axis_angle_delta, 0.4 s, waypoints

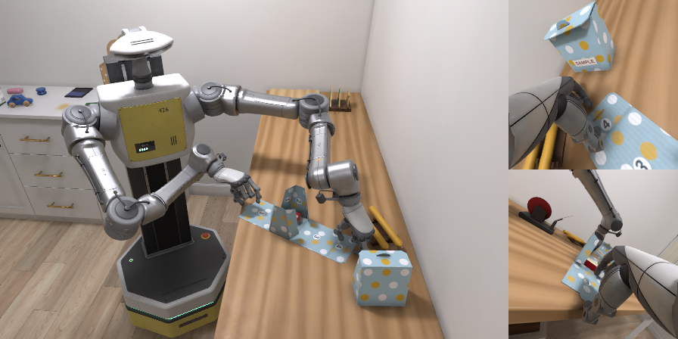R 440 229 847, 43 25 -87, 75 43 50, 37, tips 13 14 127, 16 88 129, 7 47 80, -11 43 71. L 746 409 830, -20 -5 -98, -95 -25 21, 27, tips 15 -20 122, 17 -80 123, 7 -47 80, -11 -43 71. Base. Camera 1357 -180 1643, -76 35 -55, 43 90 -1

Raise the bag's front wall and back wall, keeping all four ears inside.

right position: 0.2 0.0 0.0; rotation: 0.48 -0.87 -0.14 0.1; gripper: 4.0; thumb: -0.1 -0.3 0.0; index: 0.0 0.0 0.0; middle: 0.0 0.0 0.0; ring: 0.0 0.0 0.0
left position: -0.1 -0.1 -0.1; gripper: 2.7; thumb: 0.0 0.1 0.0; index: 0.0 -0.1 0.0; middle: 0.0 0.0 -0.1; ring: 0.0 0.0 0.1
base: 0.0 0.0 0.0
